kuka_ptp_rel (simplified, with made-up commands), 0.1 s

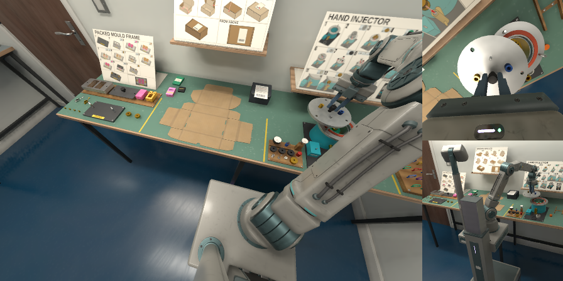R joints 34 28 14 83 -6 70 10, 560 -229 198, 0 1 -100, -50 -87 -1, 21. Torso joints 464. Base. Camera -9 168 635, 51 14 -85, 26 -97 0

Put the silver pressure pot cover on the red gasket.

PTP_REL {A1 1.15, A2 0.86, A3 -0.83, A4 -1.70, A5 -0.09, A6 0.49, A7 -1.04}
GRIP(12.5)
